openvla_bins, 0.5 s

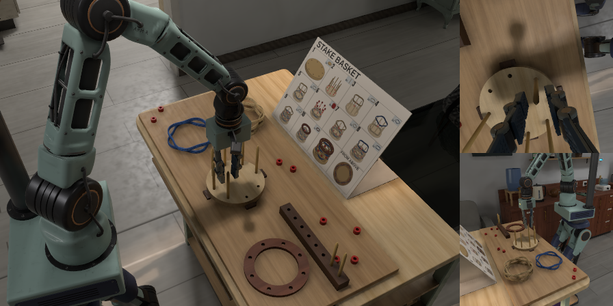R -5 51 1240, -1 71 71, -89 32 -33, 28. Base. Camera 1874, 0 -71 -70

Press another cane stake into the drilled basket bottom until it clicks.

171 134 81 128 128 128 51 128 128 128
